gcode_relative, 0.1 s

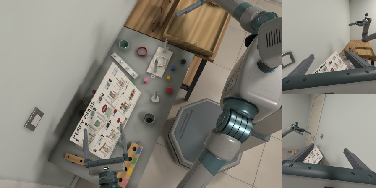R 496 -129 526, 57 82 -9, 82 -55 16, 128. L 522 450 406, 54 -84 -7, -84 -54 -2, 128. Base. Camera 292 610 1434, 14 -32 -93, -91 -41 0

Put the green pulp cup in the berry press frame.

T1 G91 G1 X0.2 Y-2.1 Z-0.3
T2 G91 G1 X0.2 Y-1.9 Z0.6
M100 (base) -1.0 6.3 -0.4
